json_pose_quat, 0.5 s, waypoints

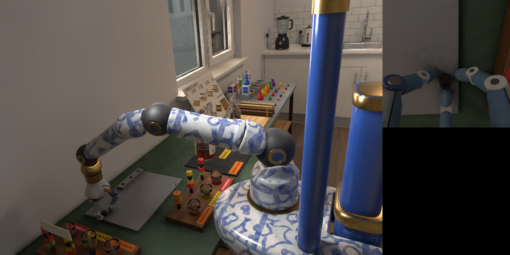R 657 157 27, 1 -1 -100, 51 86 0, 32, tips 0 -25 146, 21 12 146, -21 12 146. Base. Camera -103 709 707, 48 -79 -39, -87 -48 -9
{"arm": {"position": [0.657, 0.157, 0.027], "rotation": [0.005, 0.264, 0.964, -0.002], "gripper": 0.032, "thumb": [0.000, -0.025, 0.146], "index": [0.021, 0.012, 0.146], "middle": [-0.021, 0.012, 0.146]}, "base": [0.000, 0.000, 0.000]}

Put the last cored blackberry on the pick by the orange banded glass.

{"arm": {"position": [0.657, 0.157, 0.028], "gripper": 0.018, "thumb": [0.000, -0.017, 0.146], "index": [0.014, 0.009, 0.146], "middle": [-0.014, 0.008, 0.146]}}
